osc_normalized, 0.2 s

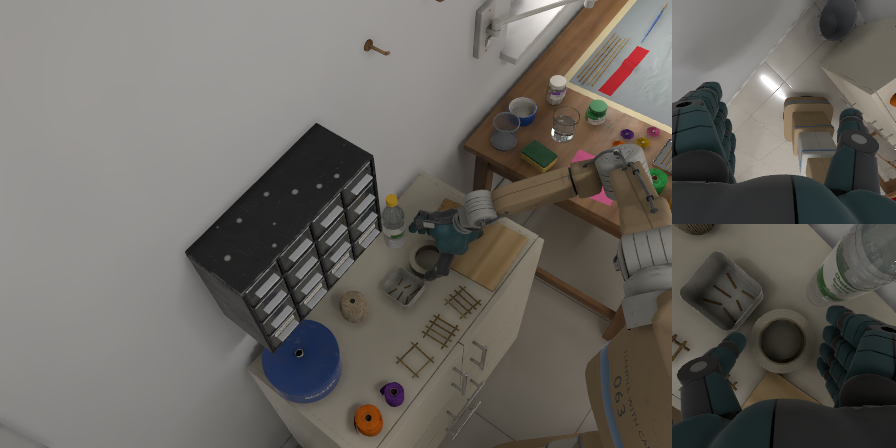R 344 -627 64, 44 -14 -89, -10 -99 10, 110, tips 0 -69 181, 43 67 184, 14 67 184, -14 67 184, -43 67 184. L 653 241 276, 0 0 -100, 0 -100 0, 156, tips 0 97 180, 43 -93 183, 14 -93 183, -14 -93 183, -43 -93 183. Camera 487 267 1653, 6 -54 -84, -99 9 -12

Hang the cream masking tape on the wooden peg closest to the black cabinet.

[0.017, -0.003, -0.017, 0.000, 0.000, 0.000, -0.42, 0.000, 0.000, 0.000, 0.000, 0.000, 0.000, 0.000, 0.000, 0.000, 0.000, 0.000, 0.000, 0.000, 0.000, 0.000, 0.000, 0.000, 0.000, 0.000, 0.000, 0.000, -1.00, 0.000, 0.000, 0.000, 0.000, 0.000, 0.000, 0.000, 0.000, 0.000, 0.000, 0.000, 0.000, 0.000, 0.000, 0.000]
